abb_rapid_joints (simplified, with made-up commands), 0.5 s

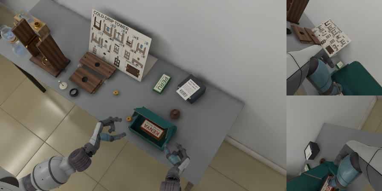R joints 2 35 -5 124 23 -43 120, 589 -247 115, 60 75 -28, 53 -63 -56, 28, tips 21 25 153, 22 92 155, 9 54 93. L joints 9 24 -35 131 -33 -50 130, 550 21 175, 65 -69 -31, -70 -70 9, 40, tips 21 -16 153, 22 -98 155, 9 -55 93. Torso joints 506. Base. Camera 290 -377 1461, 33 26 -91, 46 -88 -9
T_ROB_R: MoveAbsJ [2.1,35.2,-4.6,123.7,23.5,-43.4,120.2], v10, fine, tool0;
T_ROB_R: g_MoveTo 27.8;
T_ROB_R: Set_thumb [21.5,24.7,153.3];
T_ROB_R: Set_index [21.7,91.9,154.8];
T_ROB_R: Set_middle [8.8,53.9,92.8];
T_ROB_L: MoveAbsJ [9.4,24.0,-34.7,130.7,-33.2,-49.9,130.2], v10, fine, tool0;
T_ROB_L: g_MoveTo 39.9;
T_ROB_L: Set_thumb [21.1,-15.9,153.2];
T_ROB_L: Set_index [21.5,-97.7,154.7];
T_ROB_L: Set_middle [8.5,-54.5,92.9];
Set_torso [506.1];
Set_base [0.0,0.0,0.0];

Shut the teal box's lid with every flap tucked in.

T_ROB_R: MoveAbsJ [23.2,51.2,-18.2,107.4,63.7,-45.2,99.2], v200, fine, tool0;
T_ROB_R: g_MoveTo 27.5;
T_ROB_R: Set_thumb [21.3,24.4,153.3];
T_ROB_R: Set_index [21.9,90.8,154.4];
T_ROB_R: Set_middle [8.8,54.3,92.6];
T_ROB_L: MoveAbsJ [16.3,26.9,-41.2,134.4,-38.3,-54.2,115.4], v150, fine, tool0;
T_ROB_L: g_MoveTo 38.6;
T_ROB_L: Set_thumb [21.1,-17.4,153.2];
T_ROB_L: Set_index [21.5,-97.9,154.7];
T_ROB_L: Set_middle [8.5,-54.6,93.0];
Set_base [-0.3,0.1,0.0];
